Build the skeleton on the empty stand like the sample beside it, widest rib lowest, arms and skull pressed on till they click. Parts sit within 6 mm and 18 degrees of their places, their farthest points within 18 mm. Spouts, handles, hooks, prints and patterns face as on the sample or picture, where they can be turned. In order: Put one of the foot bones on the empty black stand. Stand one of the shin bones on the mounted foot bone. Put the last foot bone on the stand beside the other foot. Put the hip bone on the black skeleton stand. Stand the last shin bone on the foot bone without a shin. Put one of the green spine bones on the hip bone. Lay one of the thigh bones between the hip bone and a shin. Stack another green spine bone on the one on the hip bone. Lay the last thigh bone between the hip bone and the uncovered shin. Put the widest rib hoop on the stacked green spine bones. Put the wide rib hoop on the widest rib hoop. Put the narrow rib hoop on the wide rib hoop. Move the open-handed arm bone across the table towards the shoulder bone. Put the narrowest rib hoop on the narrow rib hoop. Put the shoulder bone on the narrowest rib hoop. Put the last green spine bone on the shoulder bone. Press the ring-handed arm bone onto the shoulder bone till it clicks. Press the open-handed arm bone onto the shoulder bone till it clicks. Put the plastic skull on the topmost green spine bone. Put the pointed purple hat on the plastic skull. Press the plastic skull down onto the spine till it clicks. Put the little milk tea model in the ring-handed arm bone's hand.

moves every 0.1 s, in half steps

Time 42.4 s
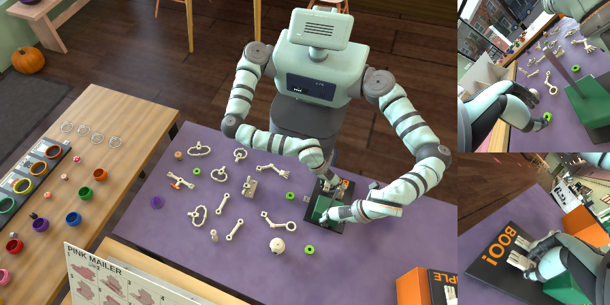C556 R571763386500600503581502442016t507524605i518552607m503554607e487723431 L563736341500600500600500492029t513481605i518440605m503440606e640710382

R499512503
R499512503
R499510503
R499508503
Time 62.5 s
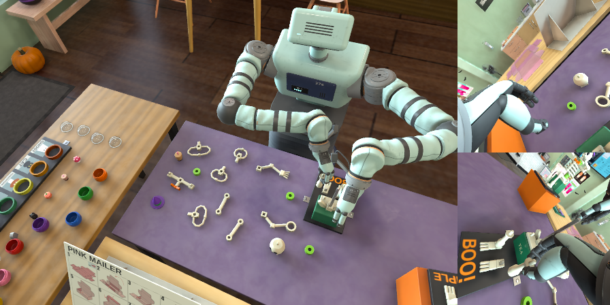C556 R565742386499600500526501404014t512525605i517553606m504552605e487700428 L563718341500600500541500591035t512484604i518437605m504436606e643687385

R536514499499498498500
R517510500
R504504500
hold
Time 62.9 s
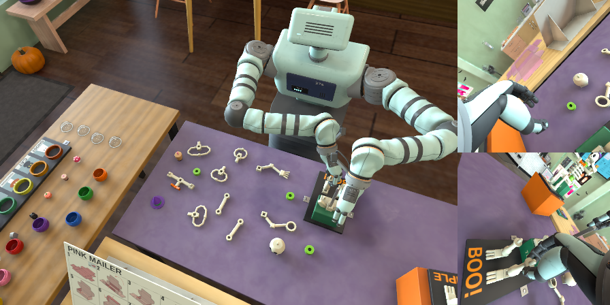C556 R570745385500600500527500404014t512525605i517553606m504552605e492702427 L563718341500600500541500591035t512484604i518437605m504436606e643687385

hold
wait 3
R497498503
hold
R499496503
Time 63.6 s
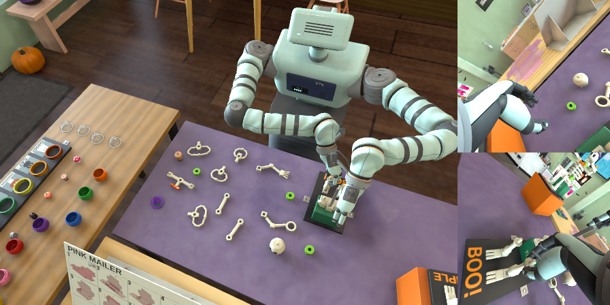C556 R570746385500600500527500404014t512525605i517553606m504552605e491703427 L563718341500600500541500591035t512484604i518437605m504436606e643687385

hold
hold
R499502503
R499508503499500498500
R499510503
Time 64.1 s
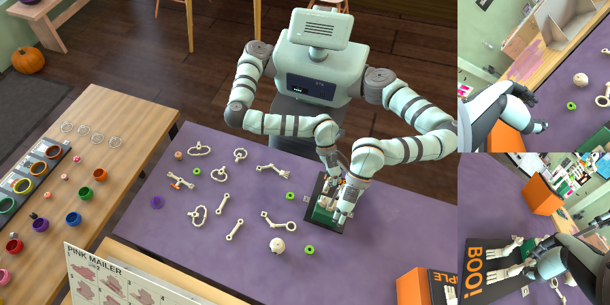C556 R570747385501600500527500404014t512525605i517553606m504552605e491704427 L563718341500600500541500591035t512484604i518437605m504436606e643687385

R499508503
R500506504
R500506504
R499508503
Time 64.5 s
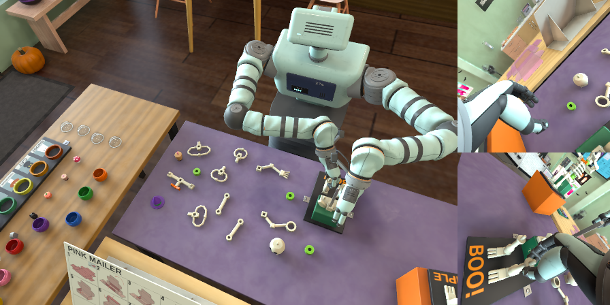C556 R570749385501600500527500404014t512525605i517553606m504552605e491705427 L563718341500600500541500591035t512484604i518437605m504436606e643687385

R499506503
R499502503
hold
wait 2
Rt500501500i500499500m499500500 Lt500505500i500495500m500495499
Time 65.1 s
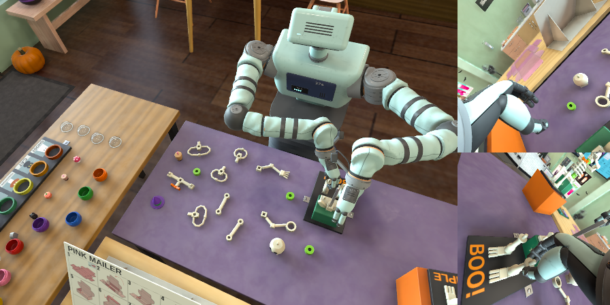C556 R570750385501600500527500404014t512525605i517553606m504552605e491706427 L563718341500600500541500591035t512484604i518437605m504436606e643687385

Rt499500500i500499500m500499500
Rt500499500i500501500m500501500
Rt500499500i500501500m501502500 Lm500499500
Rt500499500i500502500m500503500
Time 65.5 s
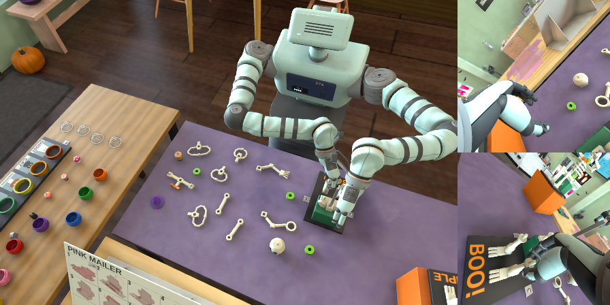C556 R570750385501600500527500404017t512523605i517554606m504553605e491706427 L563718341500600500541500591044t512489604i518433605m504432605e643687385

Rt500498500i500503500m500503500
Rt501495500i500506500m500506500
Ri500504500m500505500
Rt501497500
